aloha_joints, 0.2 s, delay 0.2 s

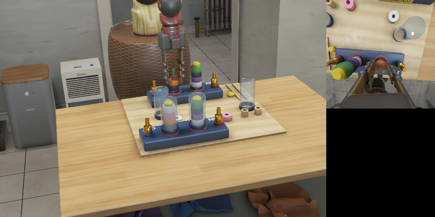R joints 26 5 39 102 -3 34 -6, 444 -232 105, 0 -1 -100, -31 -95 1, 39. Torso joints 291. Base. Camera 1724 -1244 769, -72 54 -44, 62 78 -6
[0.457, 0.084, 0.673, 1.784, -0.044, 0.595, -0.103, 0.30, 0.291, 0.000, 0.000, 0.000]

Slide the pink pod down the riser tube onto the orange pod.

[0.458, 0.086, 0.674, 1.783, -0.042, 0.596, -0.106, 0.40, 0.291, 0.000, 0.000, 0.000]
